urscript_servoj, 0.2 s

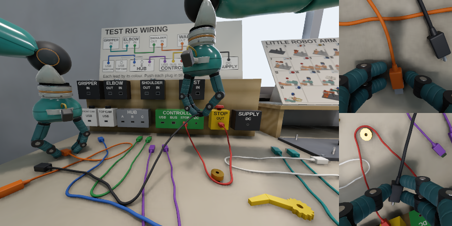R joints 122 66 -80 116 99 -89 28, 463 -144 129, 8 -8 -99, 67 75 0, 9, tips 0 -13 145, 12 13 146, -12 12 146. L joints 118 69 -100 105 91 -69 11, 529 222 18, 10 5 -99, -65 76 -2, 22, tips 0 20 146, 12 -19 147, -12 -19 146. Torso joints 388. Base. Head -9 9. Camera 188 -15 170, 97 -16 -16, -16 -99 0
servoj([2.1254, 1.1443, -1.4044, 2.0204, 1.7212, -1.5597, 0.4974]) # right
rq_move(237) # right
set_thumb([0.000, -0.013, 0.145]) # right
set_index([0.012, 0.013, 0.146]) # right
set_middle([-0.012, 0.012, 0.146]) # right
servoj([2.0667, 1.2130, -1.7519, 1.8405, 1.5940, -1.1967, 0.1951]) # left
rq_move(211) # left
set_thumb([0.000, 0.020, 0.146]) # left
set_index([0.012, -0.019, 0.147]) # left
set_middle([-0.012, -0.019, 0.146]) # left
set_torso([0.388])
set_base([0.000, 0.000, 0.0000])
set_head([-0.1641, 0.1614])

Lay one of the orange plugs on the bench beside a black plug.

rq_move(255) # right
set_thumb([0.000, 0.005, 0.136]) # right
set_index([0.012, 0.000, 0.140]) # right
set_middle([-0.012, -0.002, 0.140]) # right
servoj([2.0744, 1.2186, -1.7472, 1.8450, 1.6008, -1.2062, 0.1933]) # left
rq_move(212) # left
set_thumb([0.000, 0.019, 0.146]) # left
set_index([0.012, -0.018, 0.147]) # left
